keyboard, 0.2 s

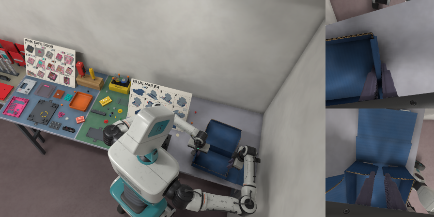R 452 1621 623, -18 98 9, -42 1 -91, 24. L 251 1675 712, 0 100 0, -92 0 40, 9. Base. Camera 1696, 2 84 54, 100 -2 0

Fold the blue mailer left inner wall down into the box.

R> z2 L> x2
